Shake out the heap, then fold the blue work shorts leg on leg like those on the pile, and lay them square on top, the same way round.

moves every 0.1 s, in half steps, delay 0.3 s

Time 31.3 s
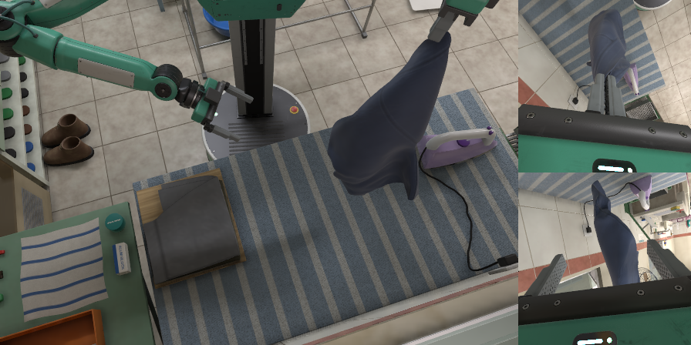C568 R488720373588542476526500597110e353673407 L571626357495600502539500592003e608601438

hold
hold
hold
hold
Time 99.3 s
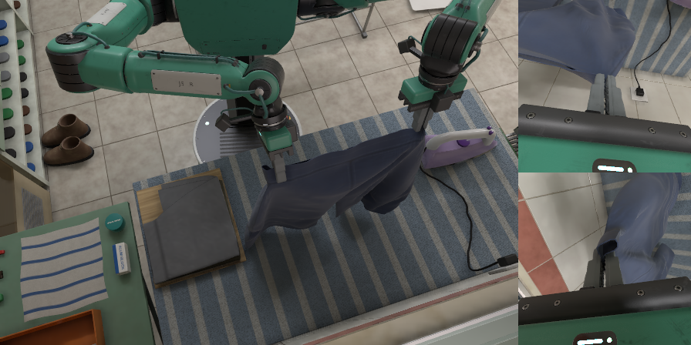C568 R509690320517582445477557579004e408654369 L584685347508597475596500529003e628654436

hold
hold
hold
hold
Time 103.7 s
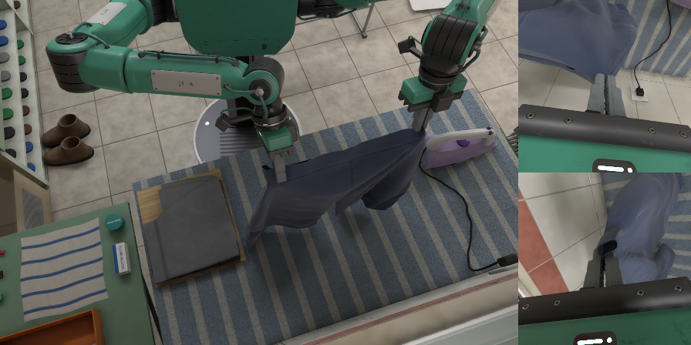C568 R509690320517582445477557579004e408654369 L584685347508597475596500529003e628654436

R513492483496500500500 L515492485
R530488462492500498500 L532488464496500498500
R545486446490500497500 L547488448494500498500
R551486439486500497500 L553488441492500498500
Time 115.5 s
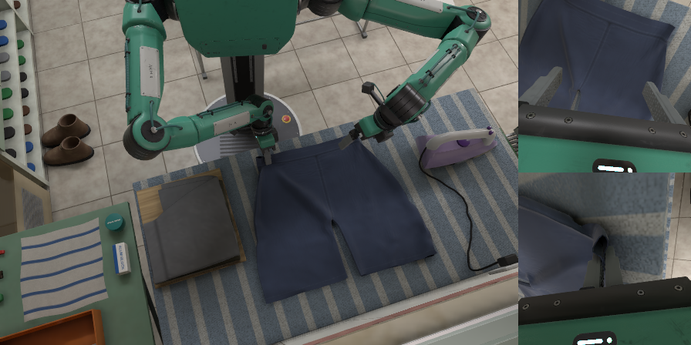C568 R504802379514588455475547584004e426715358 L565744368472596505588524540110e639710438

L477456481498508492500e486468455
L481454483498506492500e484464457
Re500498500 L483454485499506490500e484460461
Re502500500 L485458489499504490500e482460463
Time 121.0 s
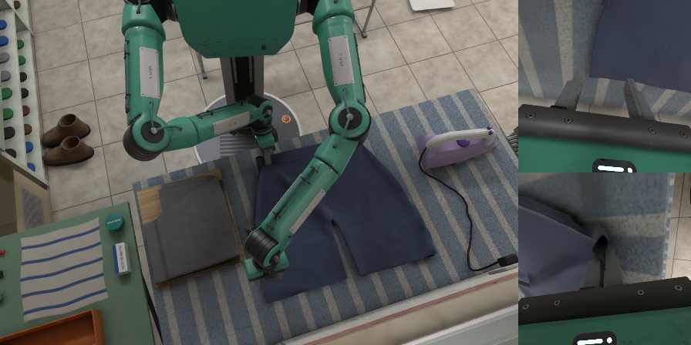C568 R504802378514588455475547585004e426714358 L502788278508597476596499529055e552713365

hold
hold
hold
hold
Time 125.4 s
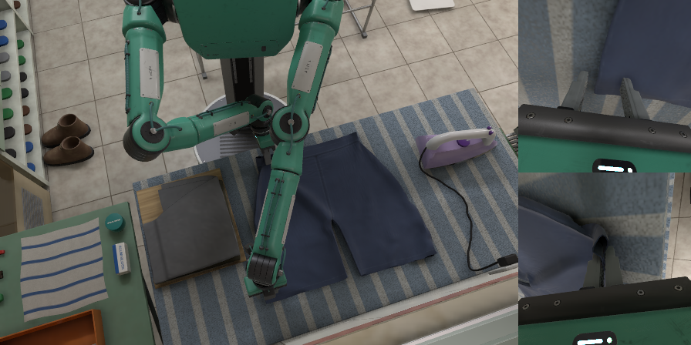C568 R504802379514588455475547585004e426715358 L501803271505598481596500529045e517725371

L503506510e532510494
L503502510e518506497
Le506504500
hold
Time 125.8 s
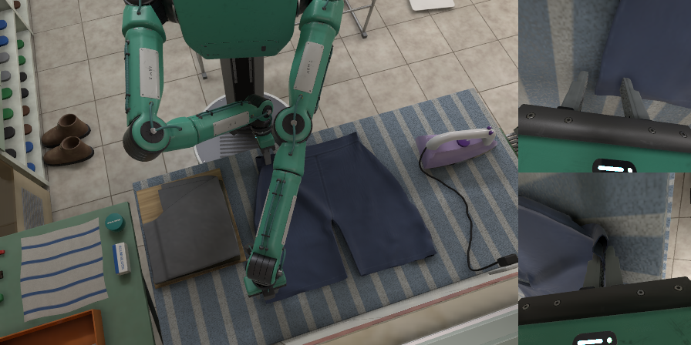C568 R504802379514588455475547585004e426715358 L501804271506598481596500529045e521726370

hold
hold
hold
L502494506492498498500
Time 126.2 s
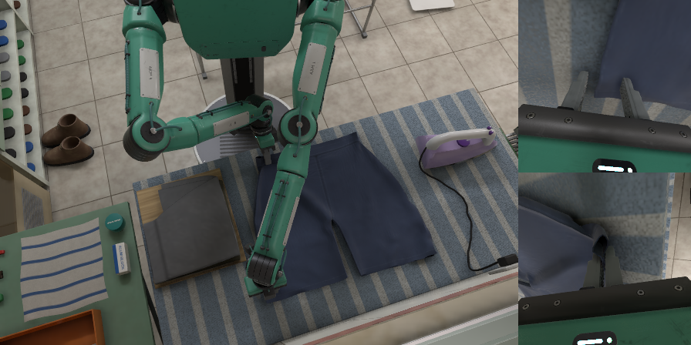C568 R504802379514588455475547585004e426715358 L501804272505598481596500529045e522726370

L502494504486498495500
L508496504482500495500
L502496502482500495500
L500496502488500495500
L500496502494500498500
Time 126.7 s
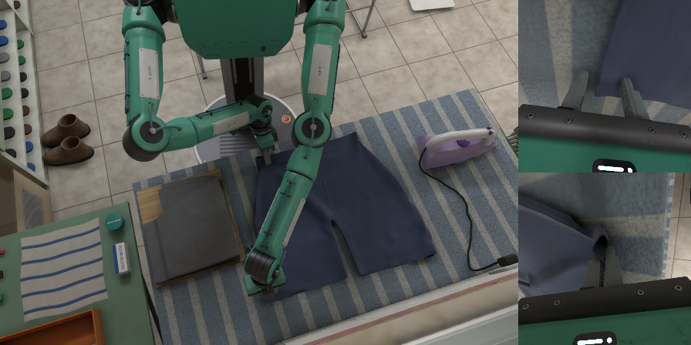C568 R504802379514588455475547585004e426715358 L502804271508596474596500529045e537727368

hold
hold
L500498504
hold
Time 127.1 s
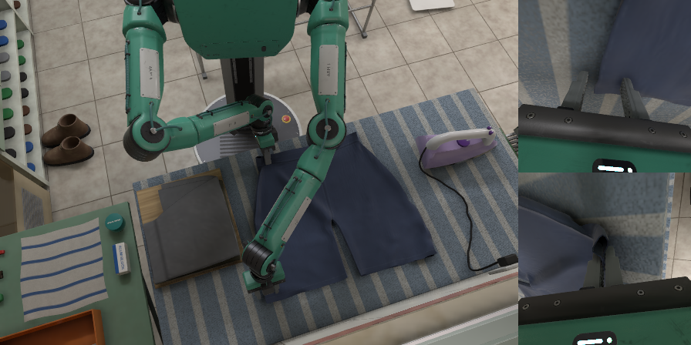C568 R504802379514588455475547585004e426715358 L502804271511594467596500529045e541727368

L500500504
L500502502
L500502502
L500504502500500500493
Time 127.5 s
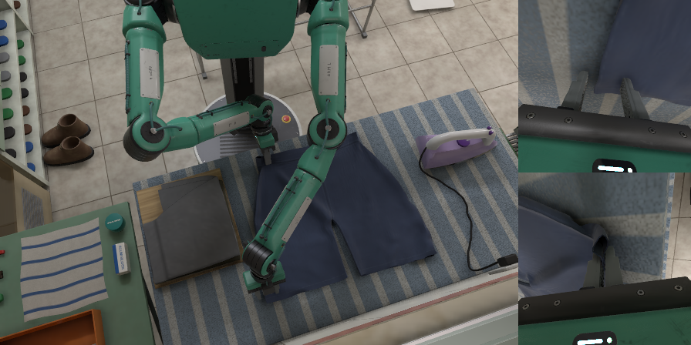C568 R504802379514588455475547585004e426715358 L502804271510594467596500530045e541727368

L502504502
L504504504500500500492
hold
L504504504500500502490
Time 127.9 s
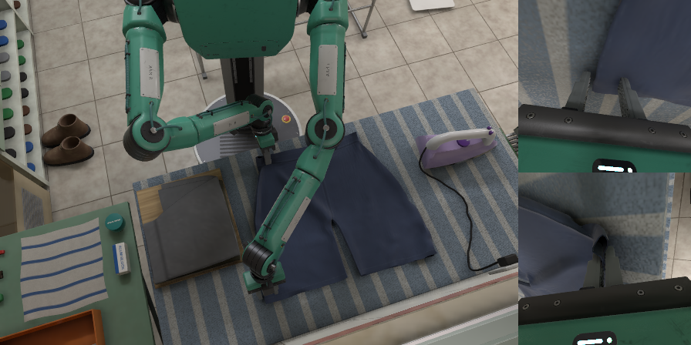C568 R504802379514588455475547584004e426715358 L502804271511594467596499530038e540727368

L506504504500500502490
L504504504500500502493
L506506504500500500500
L504504504500500500493
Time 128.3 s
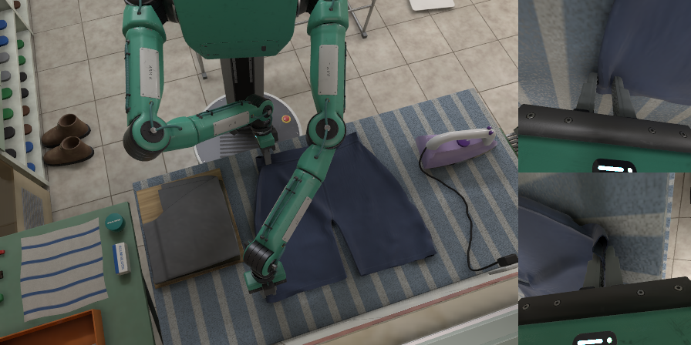C568 R504802379514588455475547584004e426715358 L503804271510594467596500530020e541727368

L506504506
L508506504500500500494
L508506504500500500494
L510506507
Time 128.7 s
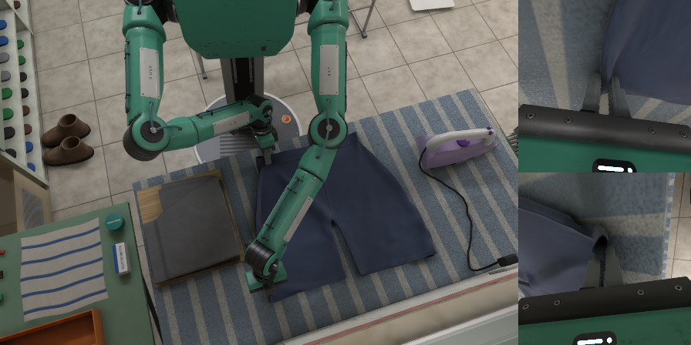C568 R504802379514588455475547585004e426715358 L503804271510594467596500530012e542727368

hold
hold
hold
hold
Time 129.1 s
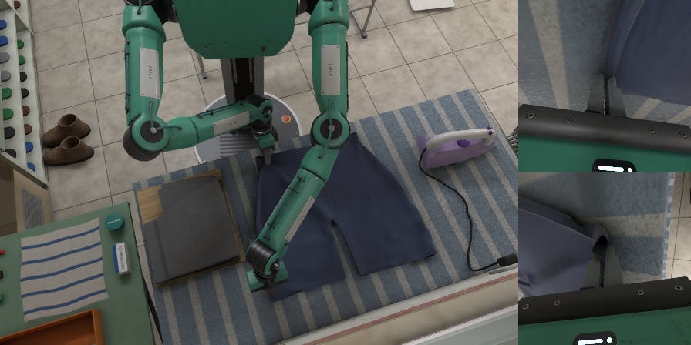C568 R504802379514588455475547584004e426715358 L504804271510594467596500529004e544727368

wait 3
R500494502498492504500 L506494504
R502490502496486508500 L508480504502502500500
R502484500491480510500 L508460504
R502478502489474511500 L510446507
R504476502487472513500 L512442507500500502500
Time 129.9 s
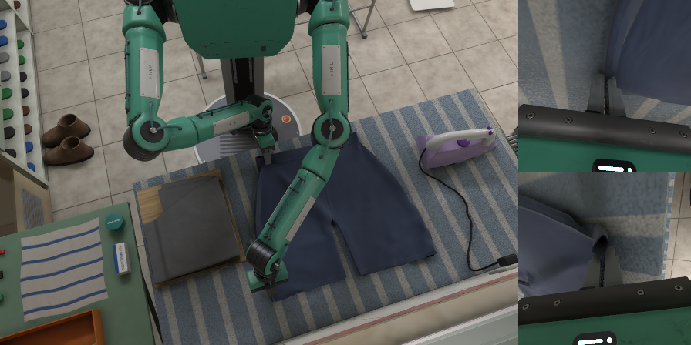C568 R504801378514588454469548582004e427713358 L505803271510594467596500529003e546726367

R506478502487472513500 L514442507
R506478500487472515500 L516446509500500502500
R508478502487472515500 L518444507e530470500
R508478502487472515500 L522446509500502502500e532470500
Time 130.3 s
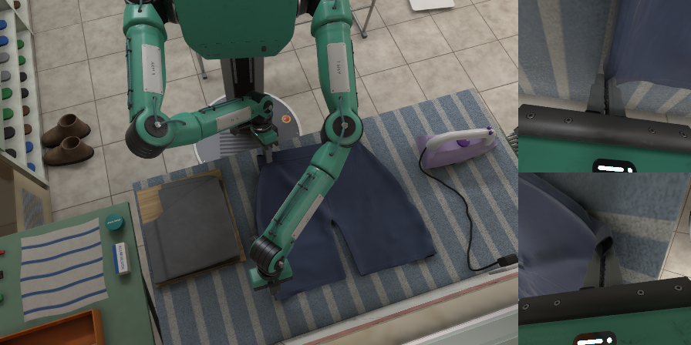C568 R505797378515585449449551570004e432706358 L507792272509594467596501528003e554721367

R508478502487474515500 L526446509500502502500
R510478505489474515500 L527450511500500502500
R514478505489474517500 L527450511498500504500
R514478503487474517500 L531452512
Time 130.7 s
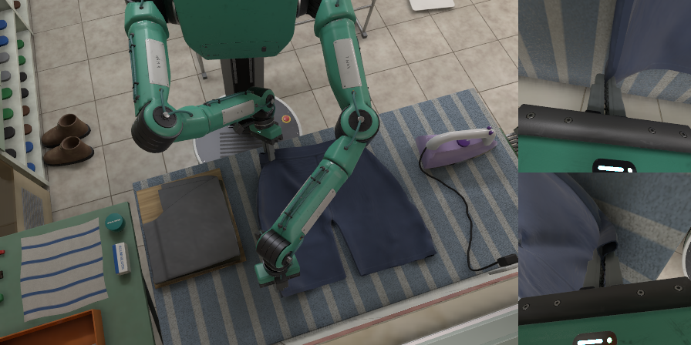C568 R507793378517582445433550554004e438698359 L511782273507594467596502528003e563714367

R514480505487474517500e522478507 L535454512500502502500
R514482507489474517500e508498502 L535454512
R516482507491476518500e504506500 L537456514500500502500
R516482505491476518500e498512498 L539460514
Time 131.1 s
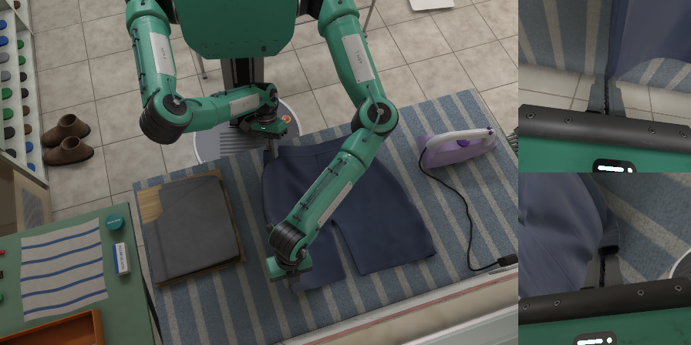C568 R510789378517579441418544535004e445691361 L518771275505594466596505527003e572710369

R518482505489474517500e498514498 L543460514498500502500
R518484507489474517500e504510500 L543464516498502502500
R520482507491476520500e514498505 L545464516500502502500
R522484509491476520500e516498505 L545466516
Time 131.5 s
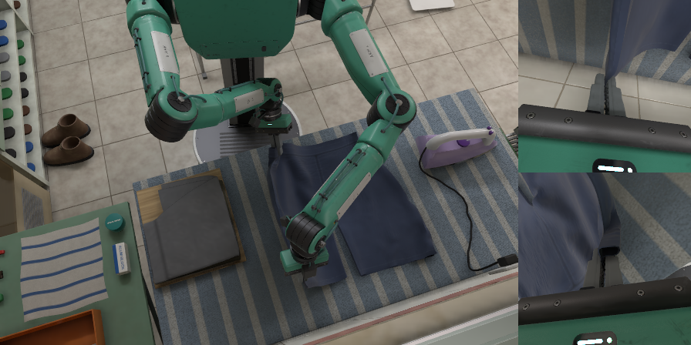C568 R514785379518577439407534516004e446693361 L527763277504594466596506527003e582706372

R520484509491476520500e510508503 L549470517500500502500
R520486507491476518500e504516500 L549474517
R522488507493476518500e504514500 L547476516500502502500
R518490507495480516500e508502502 L539480514
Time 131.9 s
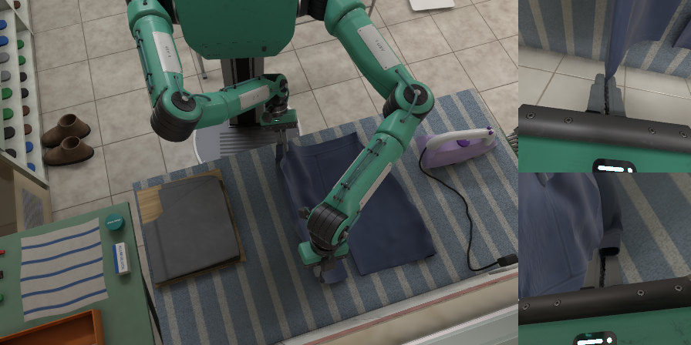C568 R518782381518575437402520495004e450694362 L538755280502594465596508526003e592703377

R512492507495486512500 L529486512
R506494504 L512492507
R500496502500498502500 L502494504
hold
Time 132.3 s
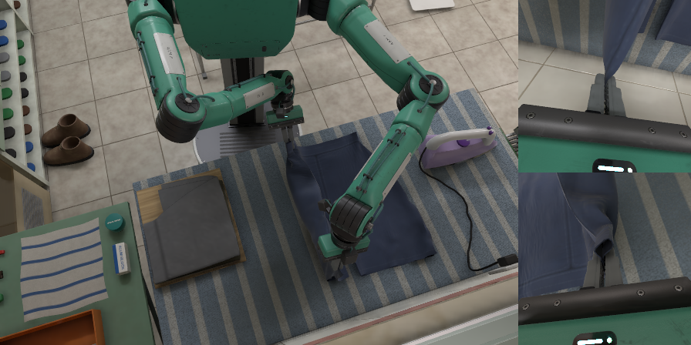C568 R523780382519575436402507479004e452694363 L547752283500594465596509525003e599702381

hold
hold
hold
L498498502498500500500
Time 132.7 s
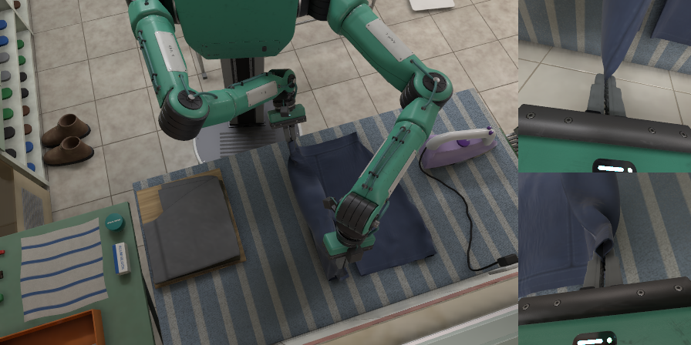C568 R523780382519575436403505477004e452694363 L548751284500594466596509525003e599702381

R498500502
hold
hold
hold
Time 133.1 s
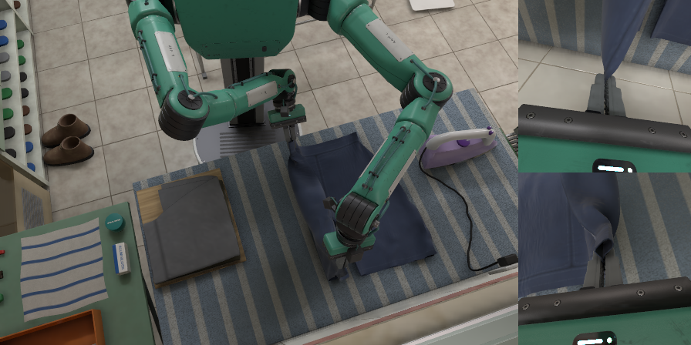C568 R523780382519575436403505477004e452694363 L549751284500594465596509525003e600702381

hold
B500503500
B497514500
B493529500
B490543500
R510498507 L514496507 B488551500
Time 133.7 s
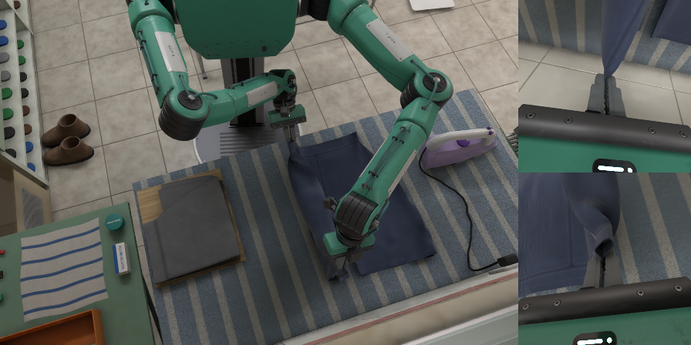C568 R524780382519575436403505477004e455694364 L549751284501594465596509525003e602702382

B486556501
B486555501
B488548500
B491538500
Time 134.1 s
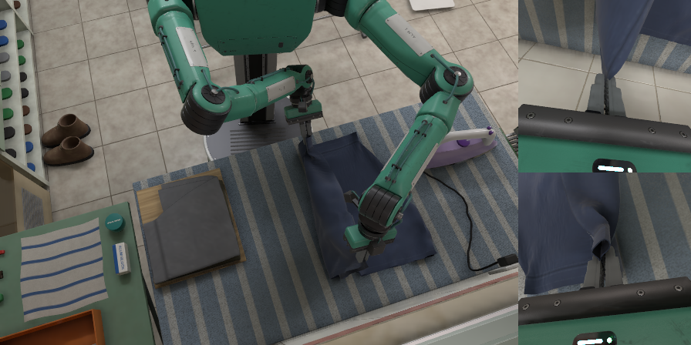C568 R547780389519575436403505477004e476694370 L572751291500594465596509525003e623702389

B494525500
hold
hold
hold
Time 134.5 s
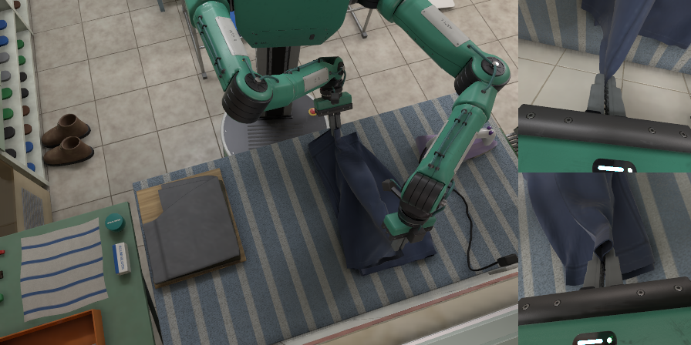C568 R564780394519575436403505477004e492694375 L589751296500594465596510525003e639702393

hold
hold
hold
hold
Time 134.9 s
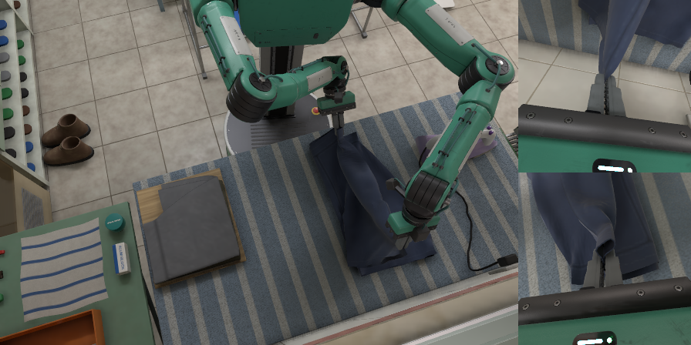C568 R562780393519575436403506477004e492694375 L587751295501594465596509525003e639702394

hold
hold
hold
hold
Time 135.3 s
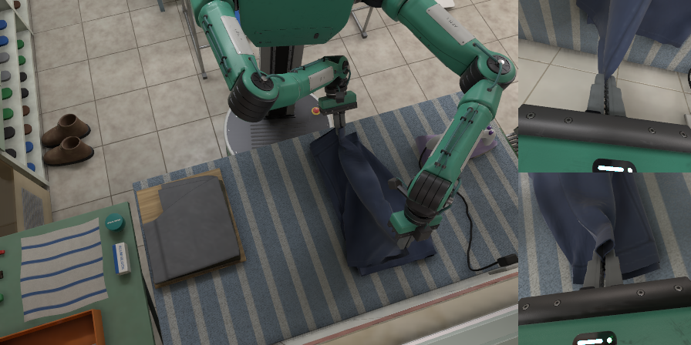C568 R564780394519575436403505477004e492694375 L589751296500594465596509525003e640702394

hold
hold
hold
hold
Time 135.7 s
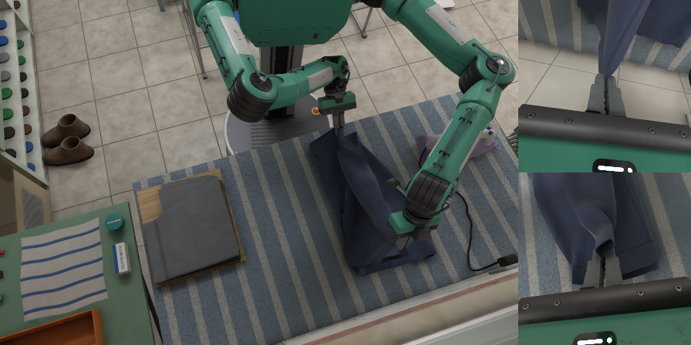C568 R563780394519575436403505477004e492694375 L589751296500594465596509525003e640702394

R500500504500496504500e496508498 L504502504498500502500
R504504504498490508500e494516496 L514508507498500506500
R508506506497482514500e496522498 L524516509498502508500
R508508506497478518500e502510500 L530522510500504508500
R508510506499476520500e504512502 L532522510500504508500
R508510508499476520500e500522500 L532520510498502508500
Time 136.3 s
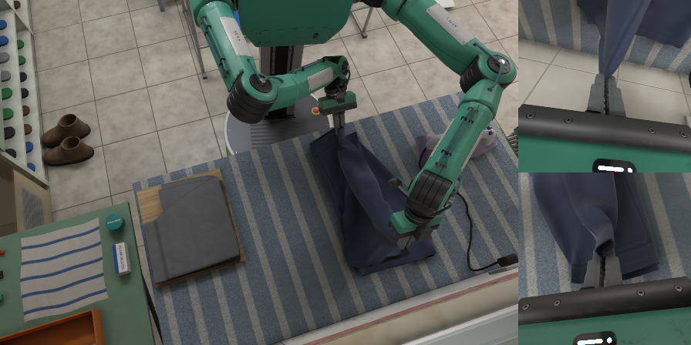C568 R564781394519575436404501472004e492697375 L591752296498593464596512525003e643704396

R508510508499476520500e494534496 L529524512497504510500
R508508506497476520500e494530498 L530522510499504510500
R508510508497476520500e506514502 L530524510500502508500
R510510509497476520500e504510500 L530524508498502508500
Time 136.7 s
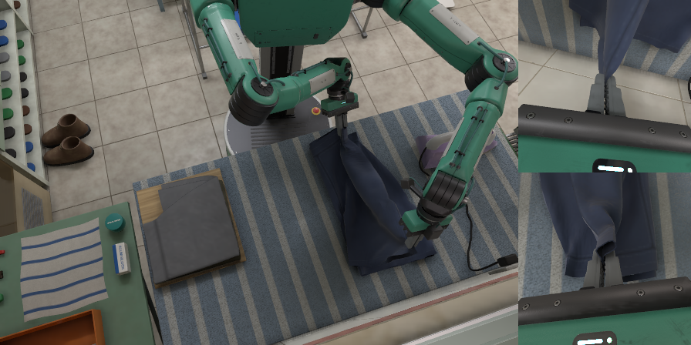C568 R567783395518577439413484454004e493701375 L599759298490592463596520522003e649708401

R510510509499476518500e498522500 L528524509497504510500
R508510508499476518500e500514500 L526526509499504510500
R506510506499474518500e502514502 L524526507500502508500
R506510506499474520500e500524502 L524528507498502508500
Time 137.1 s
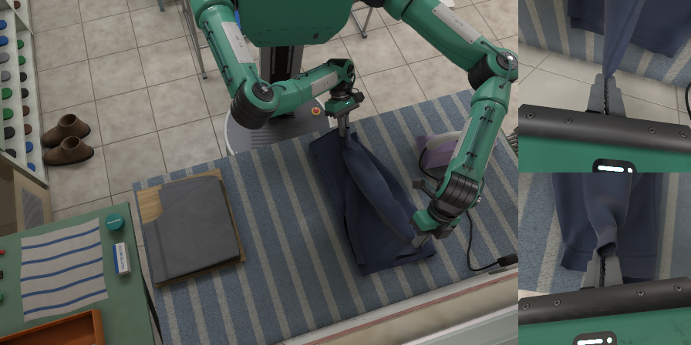C568 R569786396518579441424473441004e493705375 L605764300483591463595525520003e654712406

R506510506499476518500e502516502 L524526507497502510500
R506512508497474518500e504512502 L524528507500504508500
R506512508497474518500e500522502 L522528507500504508500
R506512506499476518500e502516502 L518530507497502510500
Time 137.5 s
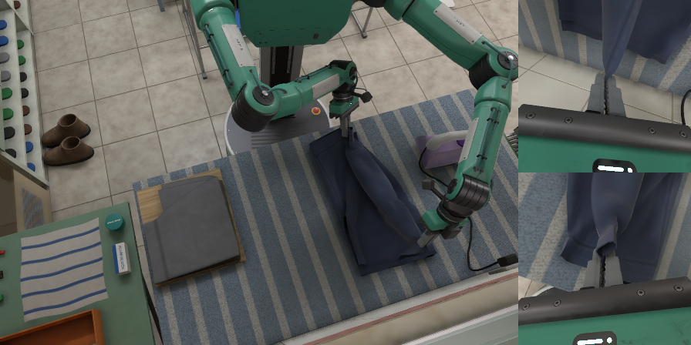C568 R571789397517581444443461427004e494708376 L611771301475589463593533518003e657716410

R506510506499476518500e502514502 L518530505497502510500
R506510506499474518500e498522502 L518530505498502508500
R504512506499474518500e500516502 L516532505500502508500
R504512506499474516500e500514502 L516532505500502508500
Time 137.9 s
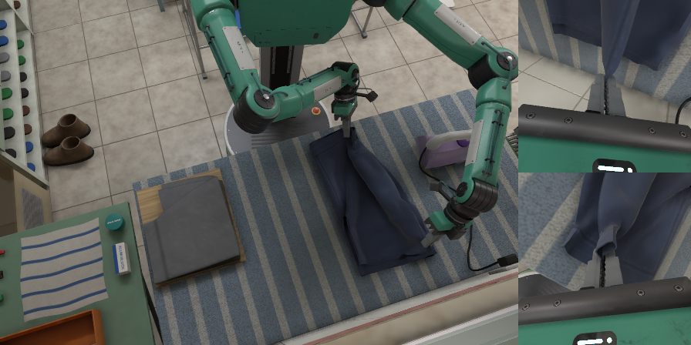C568 R572792399516582446464454419004e495711376 L616778302468587463591540515003e658720413

R506512506499474516500e498520502 L514532505497504510500
R504512506499474518500e502512502 L514534505497504510500
R504512506499474518500 L512534505498502508500
R504512506499472516500 L512536505500502508500
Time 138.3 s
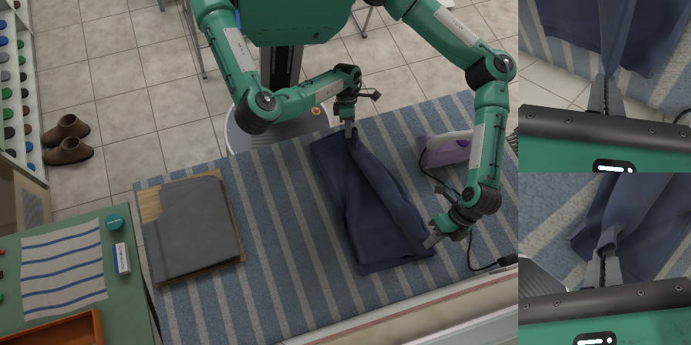C568 R574794399516584448484450415004e495715377 L620785302463585463588545513003e658725414

R504512508499472516500 L512534503499502510500
R504512506499474516500 L510534503498502508500
R504510504499480512500 L508528504498502506500
R502506504500486508500 L506518502
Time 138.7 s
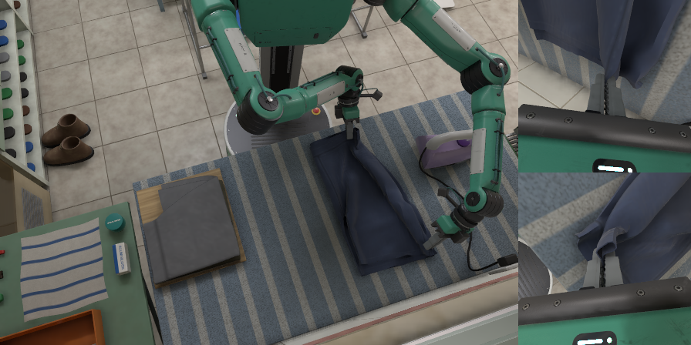C568 R575798400515586451512449415004e498714378 L623794303455581463585552511003e657731415

R500500504500492504500 L502508502500500502500
R498498504
hold
hold
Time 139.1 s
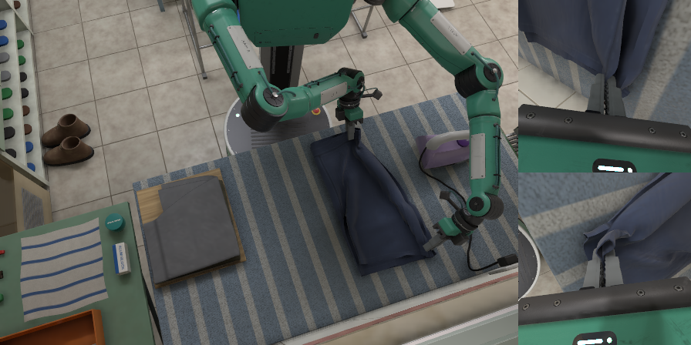C568 R576800401515587452525450417004e500712378 L625799303452579463583555510003e655734415

hold
hold
hold
R500498504
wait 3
R498498502500500500516 L498496502500500500517
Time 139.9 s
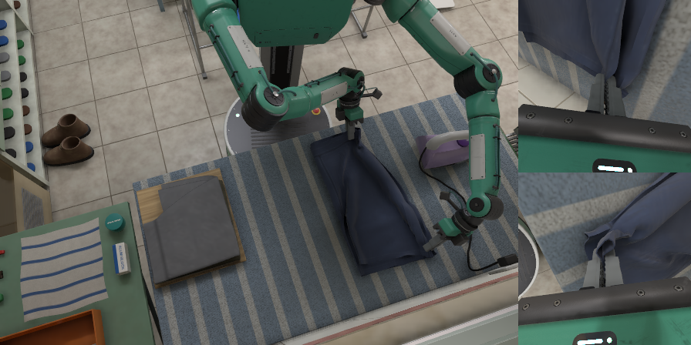C568 R576800401515587452525450417004e500712379 L625799303452579463583555510003e655734415

hold
hold
hold
R498498502
R496496506 L502494504
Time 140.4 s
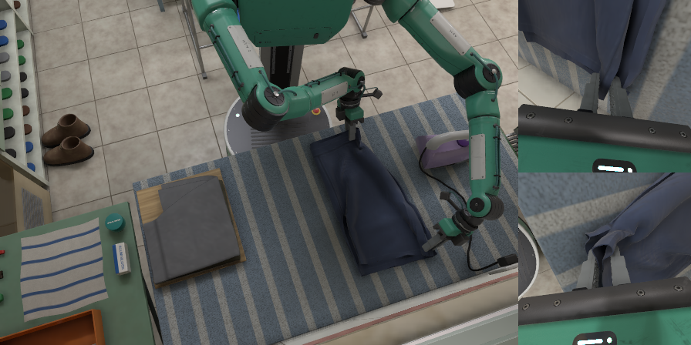C568 R576800401515587452525450417020e500712379 L625799303452579463583555510020e655734415

R493492512 L510492507
R493490520500498500503 L520492509500500500503
R493488526 L527492511500500500503
R490486530500500500497e500514502 L533492514500500500503
R488478531504502502500e486530497 L535484514500500496500
